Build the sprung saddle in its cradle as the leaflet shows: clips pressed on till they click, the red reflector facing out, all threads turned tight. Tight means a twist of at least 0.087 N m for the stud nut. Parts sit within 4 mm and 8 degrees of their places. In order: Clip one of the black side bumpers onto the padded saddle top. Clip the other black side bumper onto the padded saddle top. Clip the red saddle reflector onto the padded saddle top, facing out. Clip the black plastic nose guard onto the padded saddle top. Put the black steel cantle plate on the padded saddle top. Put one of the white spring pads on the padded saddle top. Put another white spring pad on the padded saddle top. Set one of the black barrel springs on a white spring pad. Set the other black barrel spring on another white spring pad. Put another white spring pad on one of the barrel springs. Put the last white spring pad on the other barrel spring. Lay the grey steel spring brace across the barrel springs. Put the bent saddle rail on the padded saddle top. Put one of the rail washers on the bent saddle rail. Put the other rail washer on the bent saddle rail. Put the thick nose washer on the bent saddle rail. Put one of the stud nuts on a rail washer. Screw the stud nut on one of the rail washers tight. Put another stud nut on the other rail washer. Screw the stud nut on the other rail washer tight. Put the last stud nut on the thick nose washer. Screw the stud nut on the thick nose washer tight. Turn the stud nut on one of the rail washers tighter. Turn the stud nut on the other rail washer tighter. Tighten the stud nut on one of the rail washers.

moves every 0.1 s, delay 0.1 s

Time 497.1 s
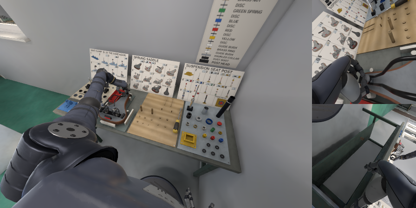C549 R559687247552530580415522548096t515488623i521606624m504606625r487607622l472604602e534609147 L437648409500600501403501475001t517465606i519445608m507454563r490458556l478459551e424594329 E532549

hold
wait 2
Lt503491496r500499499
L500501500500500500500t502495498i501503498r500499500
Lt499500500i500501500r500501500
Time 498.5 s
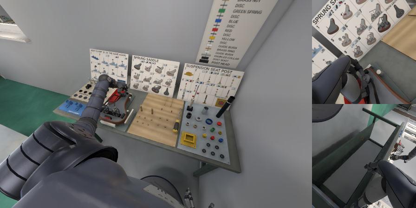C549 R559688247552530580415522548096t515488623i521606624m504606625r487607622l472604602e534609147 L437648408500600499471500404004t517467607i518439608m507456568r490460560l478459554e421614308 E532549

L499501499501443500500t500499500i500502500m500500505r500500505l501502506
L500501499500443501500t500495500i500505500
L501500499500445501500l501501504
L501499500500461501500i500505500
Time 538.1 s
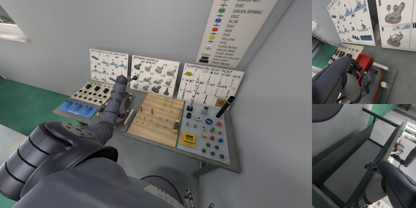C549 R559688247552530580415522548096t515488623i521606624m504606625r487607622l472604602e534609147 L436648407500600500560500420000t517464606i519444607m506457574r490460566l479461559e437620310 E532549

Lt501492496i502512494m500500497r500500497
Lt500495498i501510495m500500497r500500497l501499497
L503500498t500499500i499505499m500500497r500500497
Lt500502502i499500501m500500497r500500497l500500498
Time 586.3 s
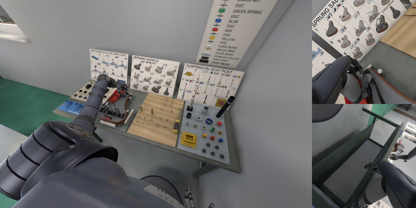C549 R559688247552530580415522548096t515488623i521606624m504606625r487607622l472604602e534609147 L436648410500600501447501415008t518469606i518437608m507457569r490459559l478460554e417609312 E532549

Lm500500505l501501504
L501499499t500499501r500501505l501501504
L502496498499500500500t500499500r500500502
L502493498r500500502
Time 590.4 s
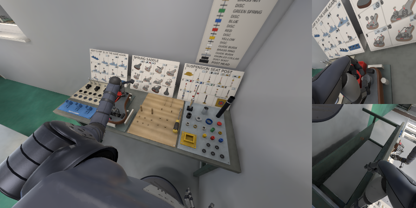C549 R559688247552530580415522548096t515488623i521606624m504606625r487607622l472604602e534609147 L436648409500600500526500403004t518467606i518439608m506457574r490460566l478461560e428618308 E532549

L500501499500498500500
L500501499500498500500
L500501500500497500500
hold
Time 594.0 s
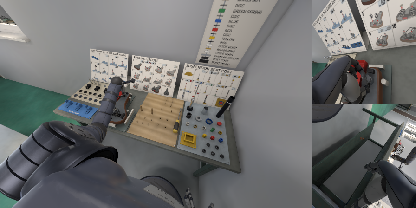C549 R559688247552530580415522548096t515488623i521606624m504606625r487607622l472604602e534609147 L436648409500600500533500405000t518465607i519445609m507455562r490457556l478458550e429618308 E532549

L501501500500521500500
L501501500500525500500
L501501501500525500500
L501501501500526500500
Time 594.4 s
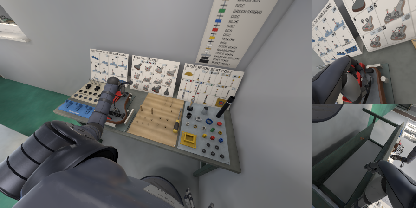C549 R559688247552530580415522548096t515488623i521606624m504606625r487607622l472604602e534609147 L436648409500600500505500400000t519465607i519445609m507455562r490457556l478458550e422615307 E532549

L502501500500526500500
L502501500500526500500
L503501500500526500500
L503501499500526500500
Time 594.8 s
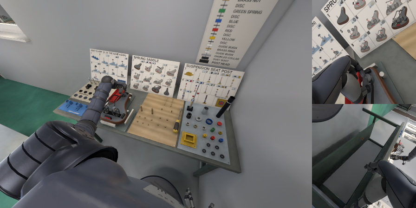C549 R559688247552530580415522547096t515488623i521606624m504606625r487607622l472604602e535609147 L436648409500600500468500405000t520465607i518445609m507455562r490457556l478458550e417610309 E532549

L503501499500526500500
L503501499499526500500i506523480
L503501499499524500500
L503501498500516500500
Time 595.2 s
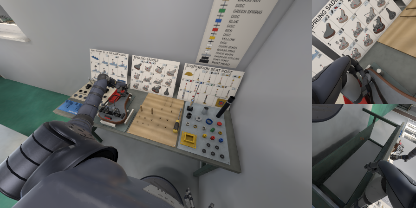C549 R559688247552530580415522547096t515488623i521606624m504606625r487607622l472604602e535609147 L436648409500600500435500424000t520464607i519445609m507455562r490457556l478458550e416605315 E532549

hold
hold
hold
hold
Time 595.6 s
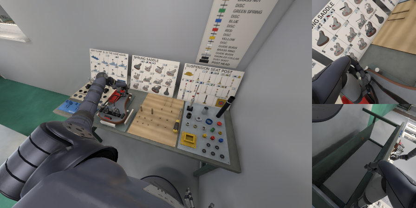C549 R559688247552530580415522548096t515488623i521606624m504606625r487607622l472604602e534609147 L437648409500600501428500430000t520464607i519445609m507455562r490457556l478458550e416604316 E532549

L501499499500500500500
hold
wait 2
L500499499
Lt500477483
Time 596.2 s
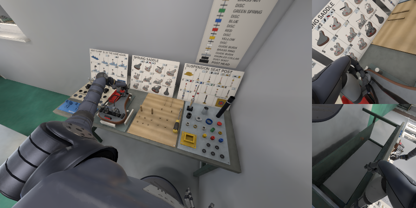C549 R559688247552530580415522548096t515488623i521606624m504606625r487607622l472604602e534609147 L436648409500600501428501430000t520464607i519445609m507455562r490457556l478458550e416604316 E532549

hold
hold
Lt499483489i504518487
Lt499495497i501506497
Lt500501500i500499500
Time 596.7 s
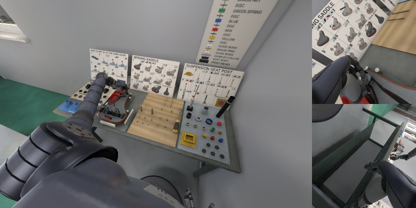C549 R559688247552530580415522547096t515488623i521606624m504606625r487607622l472604602e534609147 L436648409500600501428501430000t520464607i519445609m507455562r490457556l478458550e416604316 E532549

Lt500503500i500498500
Lt501504500i500496500
L500500500t500505500i499494500m500500501
Lt499503500i499494500m500501505r500501502l500501501
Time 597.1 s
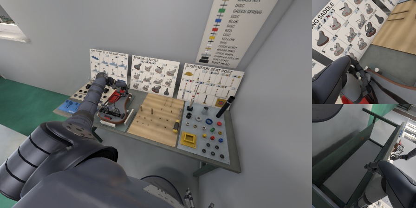C549 R559688247552530580415522548096t515488623i521606624m504606625r487607622l472604602e534609147 L436648409500600500428500430004t520467607i519442609m507455562r490457556l478458550e416604316 E532549

Lt498501500i499496499m500501506r500502506l501502505
Lm500500506r500502504l500502504
Lm500500506r500502507l501501506
Lt499500500m500500505
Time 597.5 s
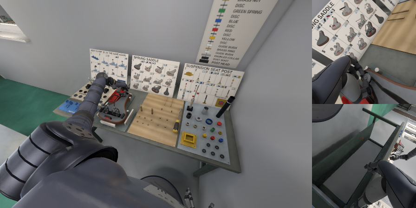C549 R559688247552530580415522548096t515488623i521606624m504606625r487607622l472604602e534609147 L436648409500600500428500430008t518469607i518437608m507456569r490459560l478460554e416604316 E532549

Lm500501504r500501505l501500504
L500499500r500500502l500500502
L501497499
L502496499m500500501l500500501
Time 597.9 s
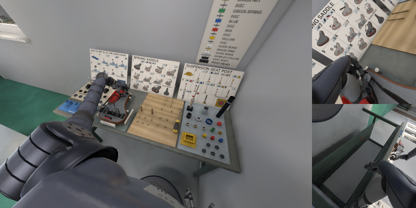C549 R559688247552530580415522548096t515488623i521606624m504606625r487607622l472604602e534609147 L436648409500600500428500430007t518469607i518437608m507457573r490460566l479461559e416604316 E532549

L502494499
L501494499499500500500
L500496500
hold
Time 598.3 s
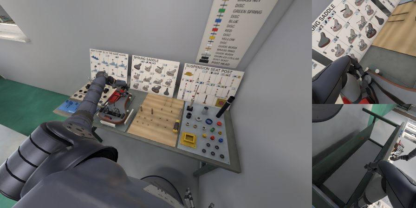C549 R559688247552530580415522548096t515488623i521606624m504606625r487607622l472604602e534609147 L437645409500600500428500430007t518469607i518437608m507457574r490460566l479461560e415604316 E532549

hold
Lt500499500i500501500
L500500500500497500500t500498499i500502499
L499500499500494500500t500494497i501506497m500500498r500499498l500500498
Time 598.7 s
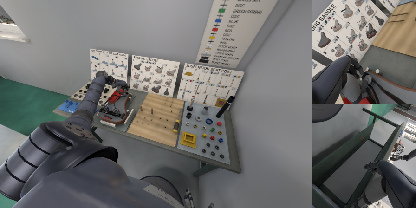C549 R559688247552530580415522548096t515488623i521606624m504606625r487607622l472604602e534609147 L437645409500600500429500430007t518469607i518437608m507457574r490460566l479461560e415604316 E532549

L499501499500491500500t500498499i500503499m499500500r500499500l501500500
L499501499501488500500t501494498i501505498m500500498r500500498l500500498
L500501499501485500500t500502502i500498502m500500501r500500502l500500501
L500501499500483500500
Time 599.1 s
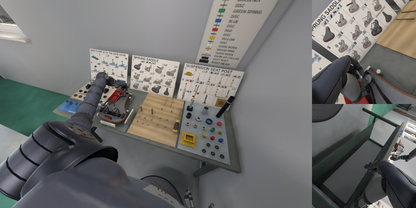C549 R559688247552530580415522548096t515488623i521606624m504606625r487607622l472604602e534609147 L437646409500600500443500418000t518464605i519442606m506457573r490460564l479461558e414607312 E532549

L499501500500482500500i499497502r500500502
L499502500500481500500
L500502499500481500500t500501500
L500501499500482501500
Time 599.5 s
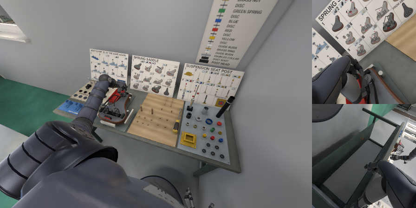C549 R559688247552530580415522548096t515488623i521606624m504606625r487607622l472604602e534609147 L436646408500600500468500405004t518467607i518439608m507457574r490460566l478461559e415610309 E532549

L500502500500483501500
L500502500500483500500
L501501500500486500500
L501500500500489500500
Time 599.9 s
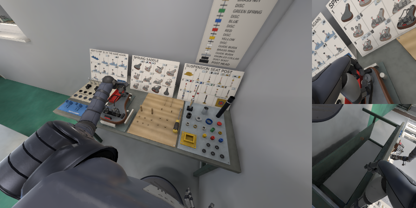C549 R559688247552530580415522548096t515488623i521606624m504606625r487607622l472604602e534609147 L436647408500600500491500400004t518467607i518439608m507457574r490460566l478461559e418613307 E532549

L500500500500492500500
L500501499500495500500
L500501500500497500500
L500500500500498501500
